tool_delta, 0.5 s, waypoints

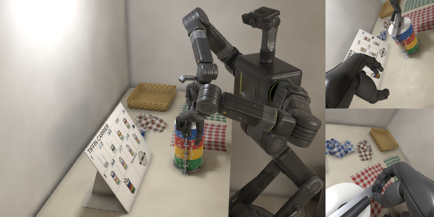R 133 687 1434, 0 100 1, -31 -1 95, 17, tips 14 30 124, 23 62 125, 6 62 125, -10 43 56, -22 42 51. L 102 631 1051, 0 100 0, 48 0 -88, 45, tips 15 -17 124, 24 -76 126, 6 -77 125, -10 -40 66, -22 -39 60. Base. Camera 954, 0 44 90, 100 0 0

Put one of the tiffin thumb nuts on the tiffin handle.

R500500500500500500506t500496500i500503500m500503500r499500500l500500500 L500500500500500500501t500501499i500500500m501500500r500500500l500500500 B500500500
